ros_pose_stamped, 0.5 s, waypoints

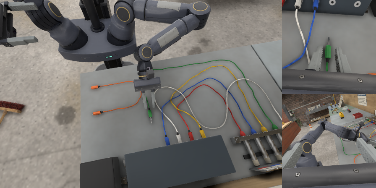R 318 -101 1195, -7 100 -7, 97 5 -22, 110. L 540 254 916, 81 3 -59, 4 -100 0, 25. Camera 737 206 1495, -40 3 -91, 11 99 -2
right_pose: {position: {x: 0.3177, y: -0.1013, z: 1.1953}, orientation: {x: -0.555, y: -0.476, z: -0.408, w: 0.546}}
right_gripper: {position: 0.1100}
left_pose: {position: {x: 0.5395, y: 0.2542, z: 0.9164}, orientation: {x: -0.891, y: -0.017, z: -0.453, w: 0.006}}
left_gripper: {position: 0.0246}

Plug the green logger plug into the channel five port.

right_pose: {position: {x: 0.3173, y: -0.1010, z: 1.1953}, orientation: {x: -0.555, y: -0.477, z: -0.408, w: 0.546}}
left_pose: {position: {x: 0.5590, y: 0.2551, z: 0.8776}, orientation: {x: -0.891, y: -0.017, z: -0.454, w: 0.006}}
